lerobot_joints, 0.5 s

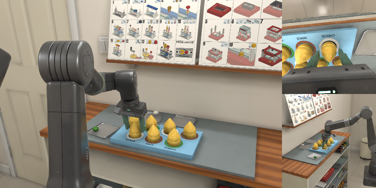R joints -5 26 81 -4 62 18, 583 -34 891, 20 -4 -98, 21 98 0, 59. Torso joints 266. Base. Camera -307 -278 1385, 91 22 -35, 22 -98 -4
{"j1.pos": -4.8, "j2.pos": 25.6, "j3.pos": 80.8, "j4.pos": -3.6, "j5.pos": 62.1, "j6.pos": 18.2, "grip.pos": 54, "t1.pos": 266.3, "forward.pos": 0.0, "left.pos": 0.0, "turn_left.pos": 0.0}

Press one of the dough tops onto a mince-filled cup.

{"j1.pos": 1.7, "j2.pos": 27.0, "j3.pos": 68.4, "j4.pos": -0.8, "j5.pos": 81.6, "j6.pos": 10.4, "grip.pos": 17, "t1.pos": 266.3, "forward.pos": 0.0, "left.pos": 0.0, "turn_left.pos": 0.0}
